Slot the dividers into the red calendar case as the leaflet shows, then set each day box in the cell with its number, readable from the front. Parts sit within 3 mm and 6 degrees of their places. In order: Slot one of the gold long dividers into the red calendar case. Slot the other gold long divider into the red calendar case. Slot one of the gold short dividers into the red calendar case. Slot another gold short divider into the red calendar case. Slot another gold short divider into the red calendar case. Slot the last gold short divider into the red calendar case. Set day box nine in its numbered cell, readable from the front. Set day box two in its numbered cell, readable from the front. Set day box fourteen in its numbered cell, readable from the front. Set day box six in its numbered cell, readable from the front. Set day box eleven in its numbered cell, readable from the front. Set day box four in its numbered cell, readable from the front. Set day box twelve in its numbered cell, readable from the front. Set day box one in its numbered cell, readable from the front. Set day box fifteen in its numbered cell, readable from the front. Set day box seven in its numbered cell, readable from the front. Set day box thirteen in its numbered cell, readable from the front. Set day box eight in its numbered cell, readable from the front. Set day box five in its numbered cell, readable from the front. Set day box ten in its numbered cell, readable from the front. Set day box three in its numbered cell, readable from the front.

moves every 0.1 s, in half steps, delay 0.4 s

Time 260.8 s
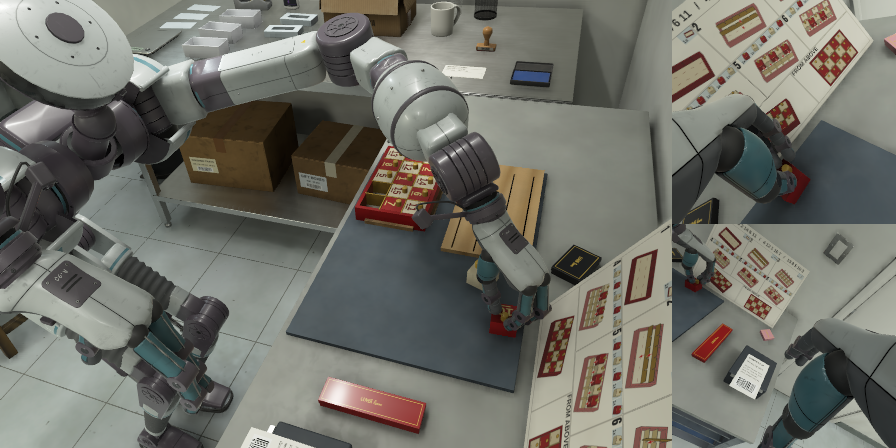C541 R433622337500600500593500463119t521486652i530630654m506630655e318629312 L551678395499600501430499572014t521460653i534425655m509425655e494616522

Lt500493500i500505500m500505500
Lt500493499i500505500m500505500
Lt500493499i500505500m500502500
Lt500495499i500501500m500501499
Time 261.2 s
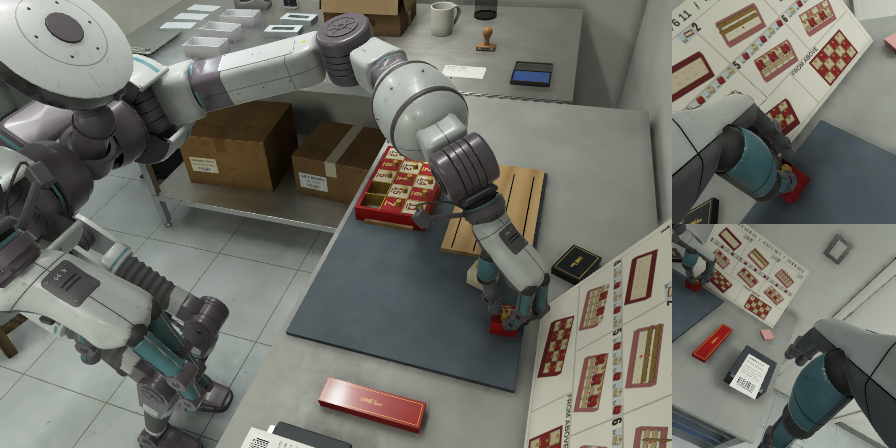C541 R433622337500600500593500463119t521486652i530630654m506630655e318629312 L551678395499600501430499572010t521458654i534427655m509428655e494616522

Lt501492497i499501499m500503498
Lt501490496i499502498m500505497
hold
Lt501490497i499503499
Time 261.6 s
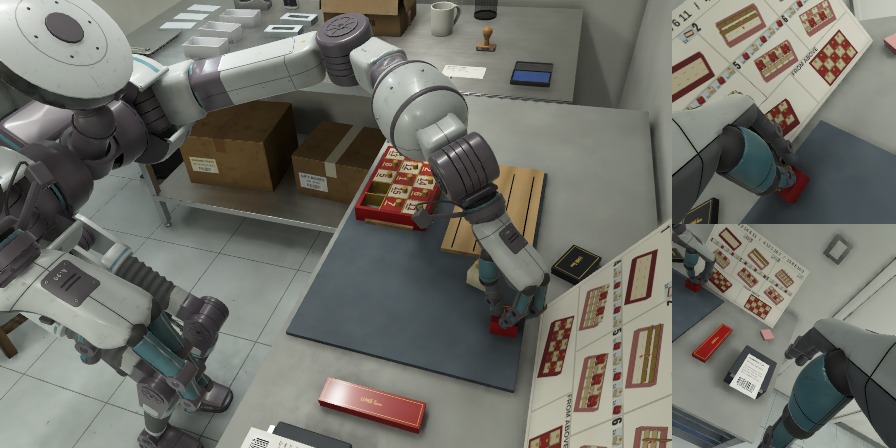C541 R433622337500600500593500463119t521486652i530630654m506630655e318629312 L551677395499600501430499572001t521454654i534433655m509432655e494616522

hold
hold
L500496500
L500484500
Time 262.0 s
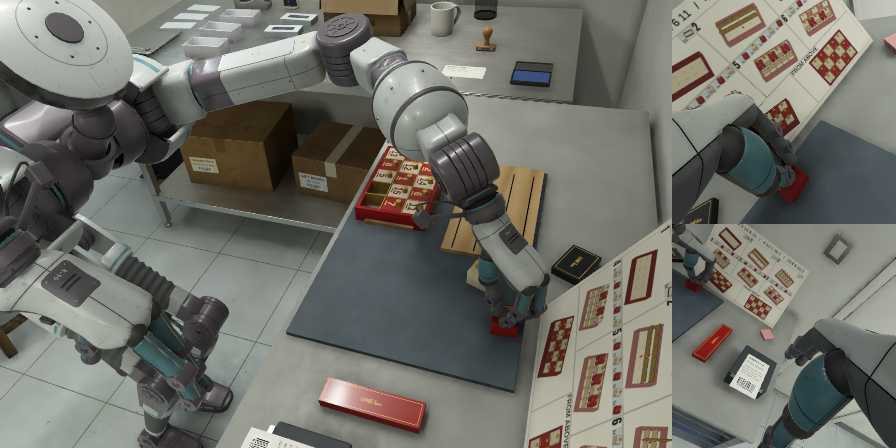C541 R433622337500600500593500463119t521486652i530630654m506630655e318629312 L551678395499600501430499572000t521453653i533433654m509432654e494616522

L500460500e495478502
L498440504498498499500e493468505
L491436518498492499500e492460516
L483450536500484500500
L471468564500472500500
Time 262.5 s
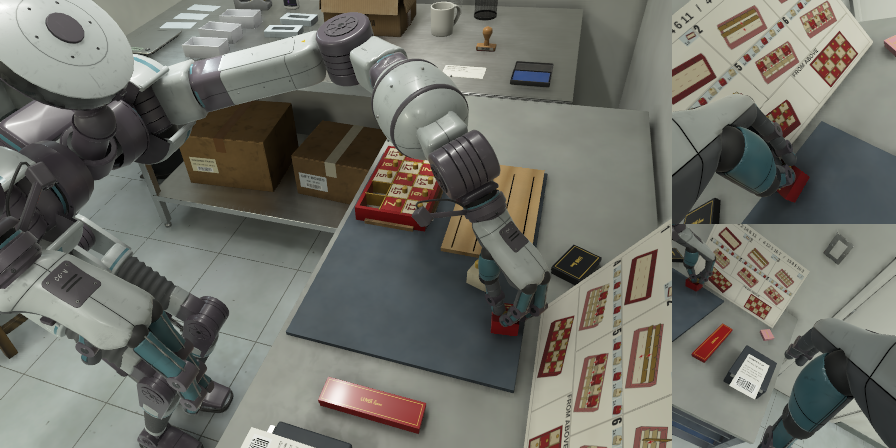C541 R433622337500600500593500463119t521486652i530630654m506630655e318629312 L551676395499600501430499572000t522452653i533433654m509432654e494616522

L460490587502460501500
L452498604501452503500e481458586
L448498608501450503500e478460583
L446500612502448501500e476464577
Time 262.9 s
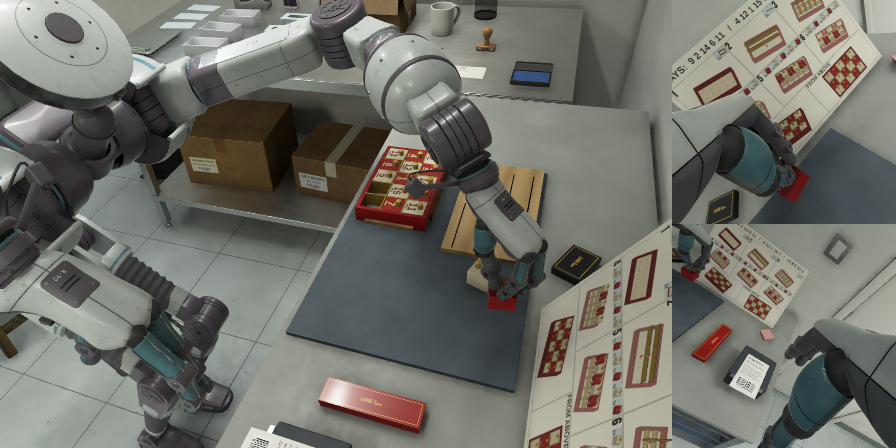C541 R433622337500600500593500463119t521486652i530630654m506630655e318629312 L548664400500600500424500566000t522452653i533433654m509432654e492608526

L446502612502448501500e478478574
L446500612502448501500t500491498m499505498e486506571
L448502613504448502500e487512569
L448502613503448504500e489522564
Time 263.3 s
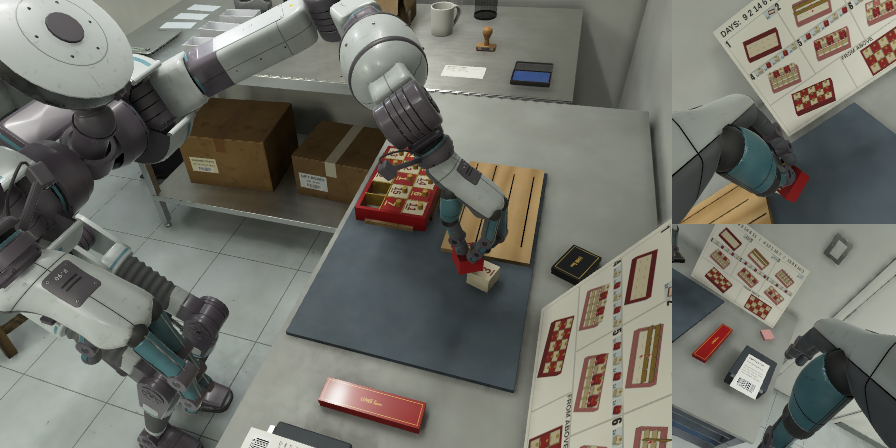C541 R433622337500600500593500463119t521486652i530630654m506630655e318629312 L538663422500600498407500536000t522452653i533433654m509432654e488600544

L448500613503448504500e488524561
L447502614503446504500
L446502612504446502500
L447500610505448503500e477500551
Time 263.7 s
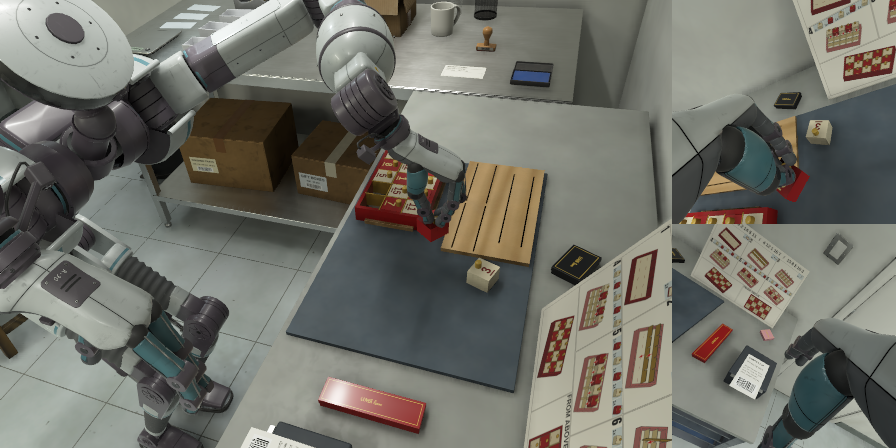C541 R433622337500600500593500463119t521486652i530630654m506630655e318629312 L527664446501600497400501499000t522452654i533433654m509432654e485600560

L450502604505450504500e476498550
L458512591503456504500e479504543
L468522571503464504500e483500530
L479524543505480504500e489492514
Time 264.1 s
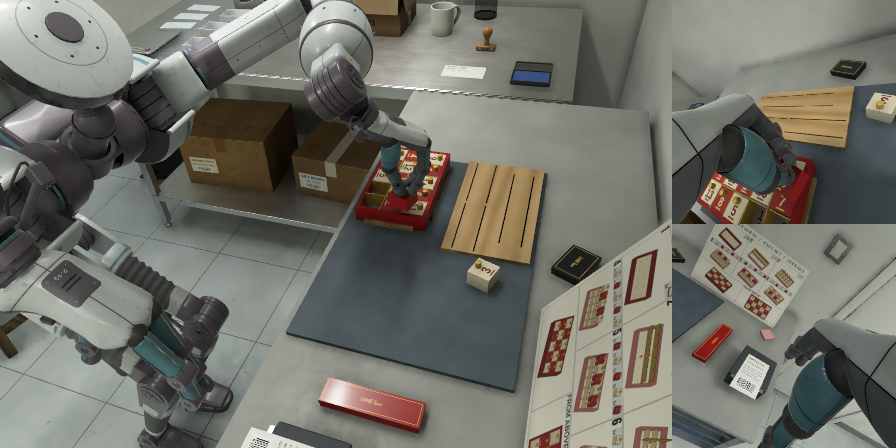C541 R433622337500600500593500463119t521486652i530630654m506630655e318629312 L516663469502600496408500462000t522452654i533433654m509432655e481604574

L491516518504492502500e496496503
L498508504
L499504502
hold
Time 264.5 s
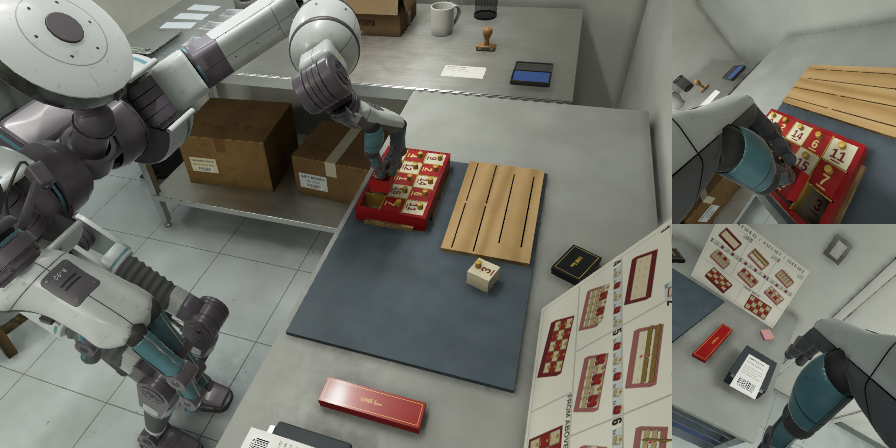C541 R433622338500600500593500463119t521486652i530630654m506630655e318629312 L508666487501600496422499437000t522452654i533433654m509432655e476605584

hold
L500500500501502503500
L500500500500508504500
L499500502500514504500
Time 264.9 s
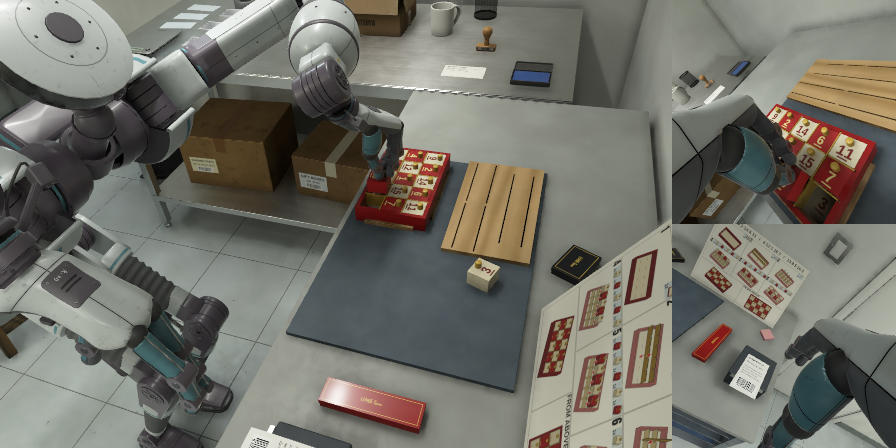C541 R433622337500600500593500463119t521486652i530630654m506630655e318629312 L507668488501600498423499436000t522452654i533433654m509432655e475604585

L499502502501512503500
L500506500
L500508500
L500510500
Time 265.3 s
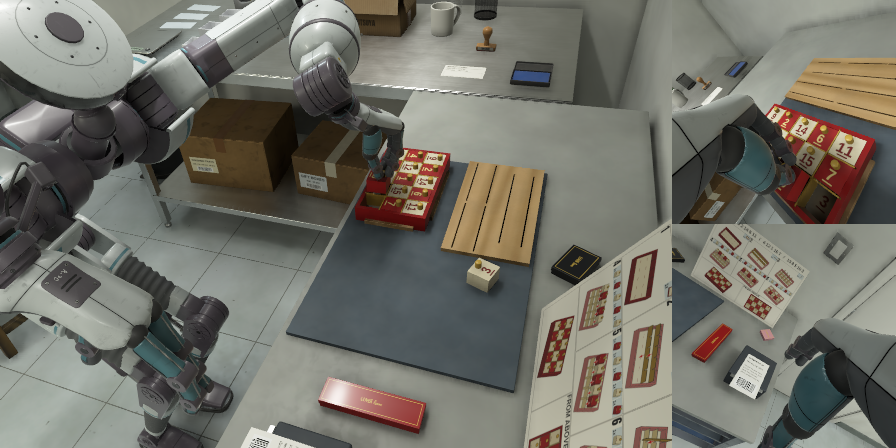C541 R433622337500600500593500463119t521486652i530630654m506630655e318629312 L507668488499600498421498439000t522452654i533433654m509432655e475604586

L500510500
L500512500
L500512500
L500512500
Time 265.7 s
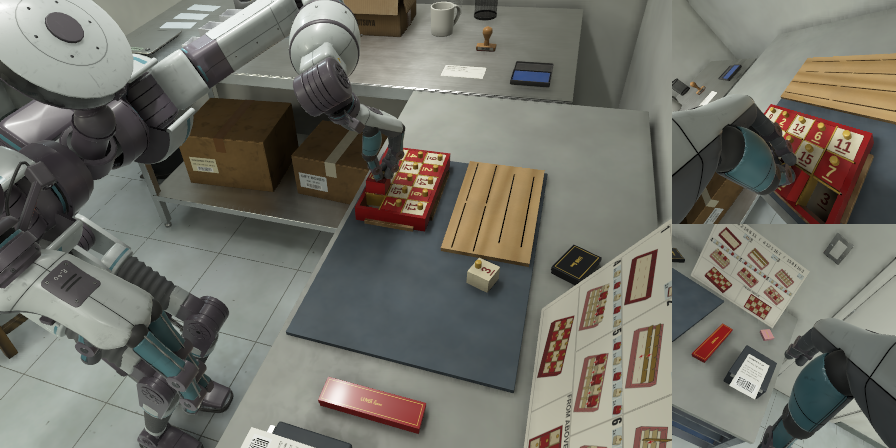C541 R433622337500600500593500463119t521486652i530630654m506630655e318629312 L507669488498600499419498442000t522452654i533433654m509432655e475605587

L500512500
L500512500
L500512500
L500510500e500500500
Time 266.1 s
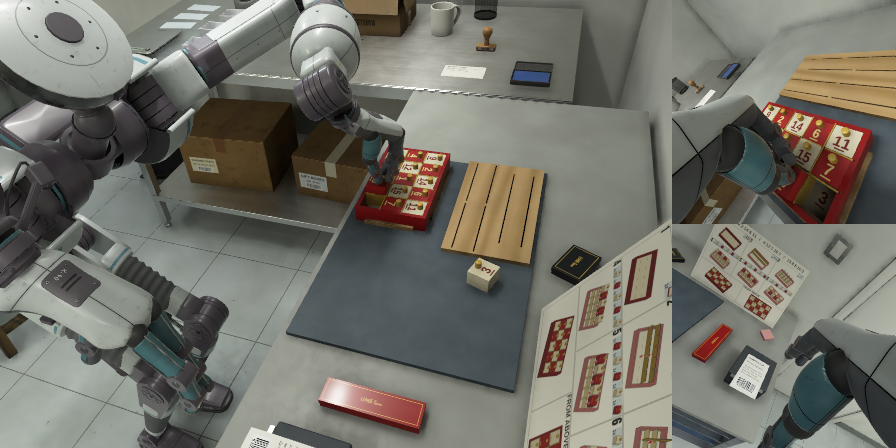C541 R433622337500600500593500463119t521486652i530630654m506630655e318629312 L507672488498600499419498442000t522452654i533433654m509432655e475607587

L500510500e500500500
L500510500
L500512500
L500510500
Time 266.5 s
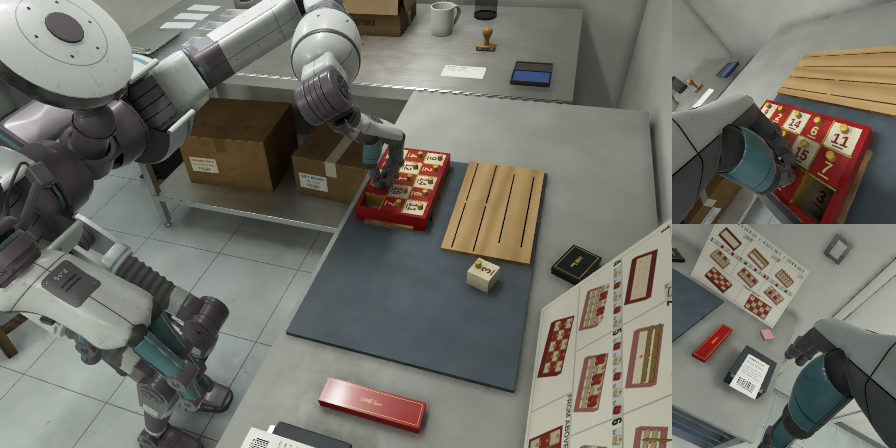C541 R433622337500600500593500463119t521486652i530630654m506630655e318629312 L507675488498600499419498442000t522452654i533433654m509432655e476608587

L500506500
hold
hold
Lt500492497i500503499m500504498
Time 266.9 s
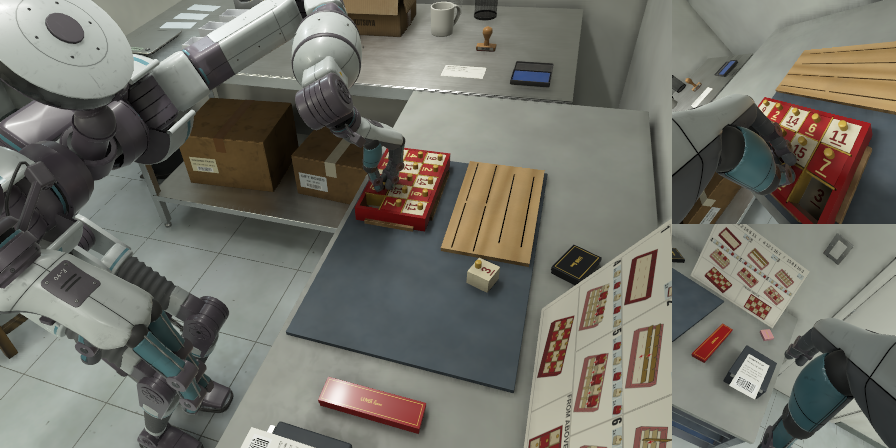C541 R433622337500600500593500463119t521486652i530630654m506630655e318629312 L507677488498600499419498442000t522452654i533433654m509432655e476609587

Lt500498498i500498499m500499499
Lt500505499i500494500m500495500
Lt500507500i500493500m500493500
Lt500508501i500493501
Lt500504500i501494501m501495500
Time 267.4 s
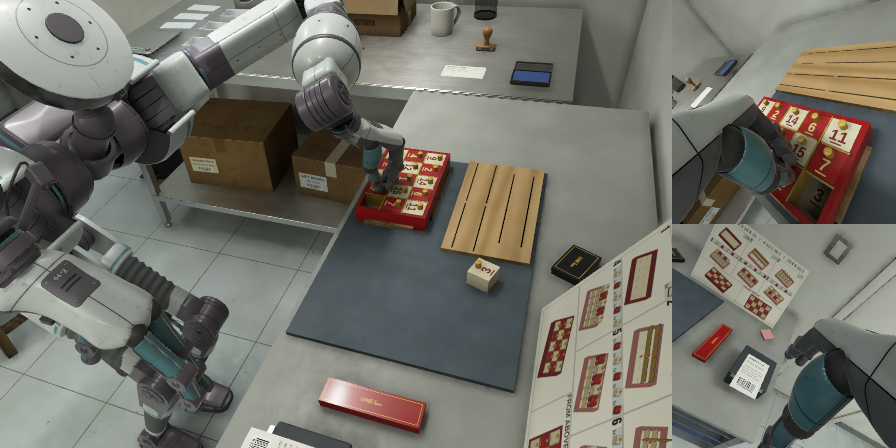C541 R433622337500600500593500463119t521486652i530630654m506630655e318629312 L507677488498600499419498442000t522452653i533433654m509432655e476609587

L500496500t500501500m500499500
L500488500i501496501
L504476495500498500500i500499500m500501500
L509464486500496500500i500502500e501474485
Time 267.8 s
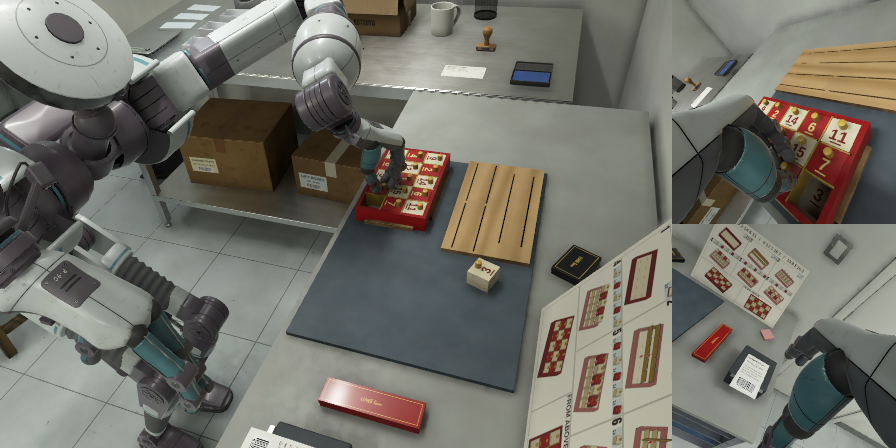C541 R433622337500600500593500463119t521486652i530630654m506630655e318629312 L507677488498600499419498442013t522459653i533426654m509425654e476609587

L521466466500494500500
L535480441500490500500
L550494420500486500500
L562502403503482499500e545486384
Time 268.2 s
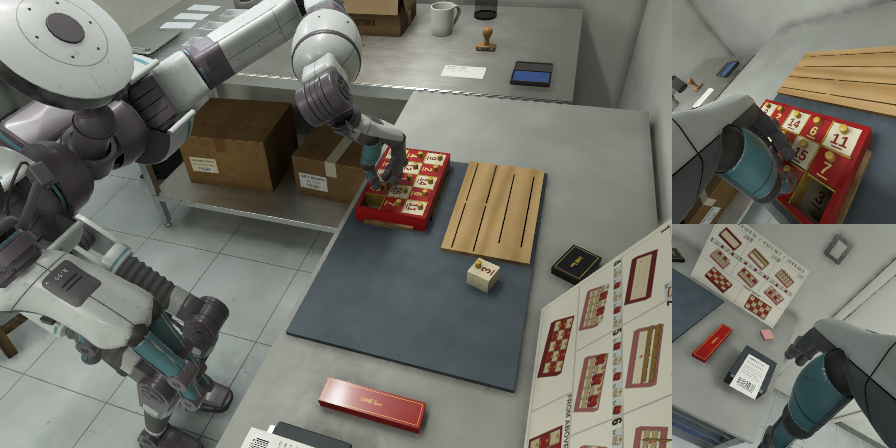C541 R433622337500600500593500463119t521486652i530630654m506630655e318629312 L508672487498600498420498441015t522459653i534423655m509424654e476606585

L566502396501480498500e541488373
L565500394501480498500e534492374
L564500395499480497500e528500373
L565500394499480497500e521500370
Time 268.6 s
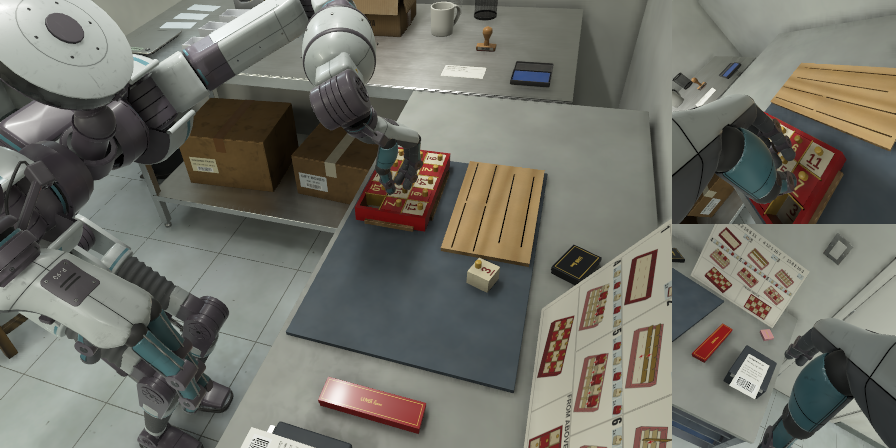C541 R433622337500600500593500463119t521486652i530630654m506630655e318629312 L518670472498600499426498433014t522459653i534425655m509424654e483603567

L564504395501480498500e508486364
L564504395501482498500e498482361
L559506404500482496500e497502372
L550512420500484496500e498522393
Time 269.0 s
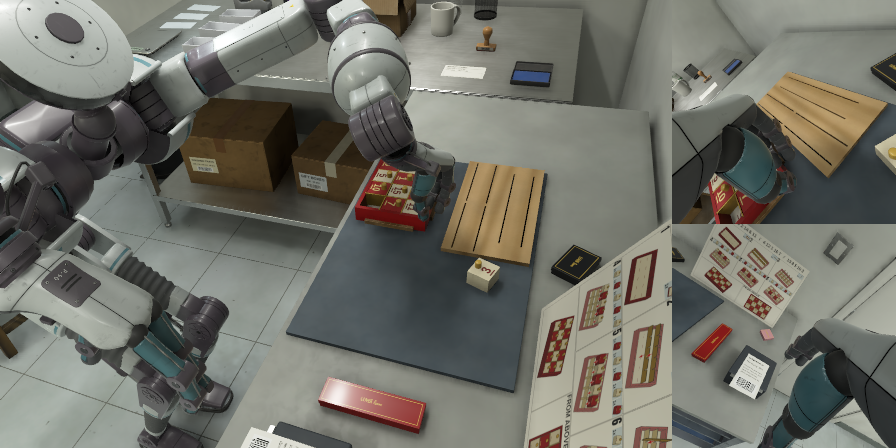C541 R433622337500600500593500463119t521486652i530630654m506630655e318629312 L529670453498600499435498424014t522459653i534425655m509424654e488602547

L535514446499488497500e498522426
L521508470
L510500489
L504500497
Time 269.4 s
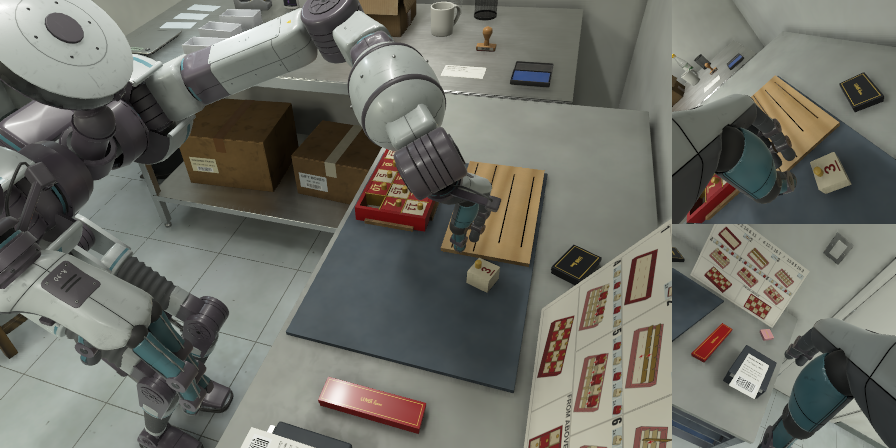C541 R433622337500600500593500463119t521486652i530630654m506630655e318629312 L542671432498600500447499415014t522459653i534425655m509424654e489601518

hold
hold
L500500500
L500502500499500497500
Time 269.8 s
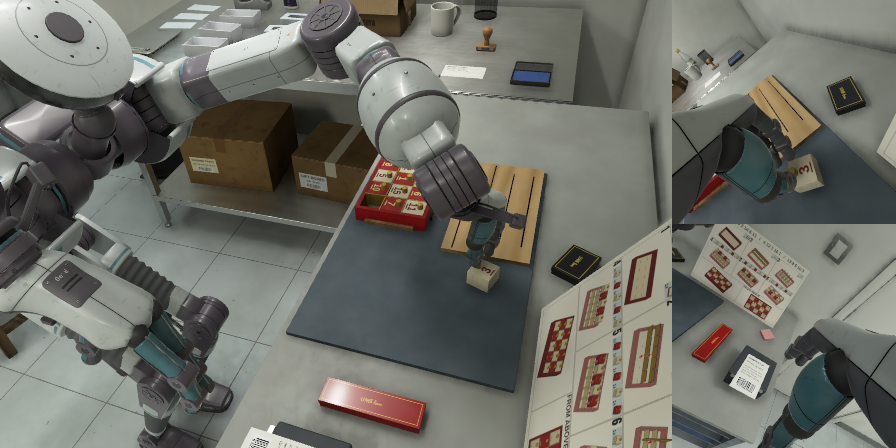C541 R433622337500600500593500463119t521486652i530630654m506630655e318629312 L546672426499600499450499414014t522459653i534425655m509424654e489604507

L499508502
L501516503499500497500
L502522501
L501522498
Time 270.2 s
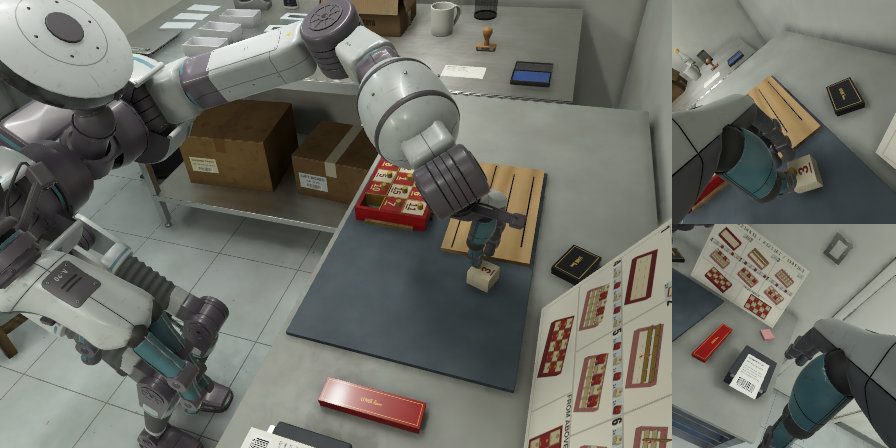C541 R433622337500600500593500463119t521486652i530630654m506630655e318629312 L546672426500600499450499414014t522459653i534425655m509424654e489604507

L500516500
L500510500
hold
hold
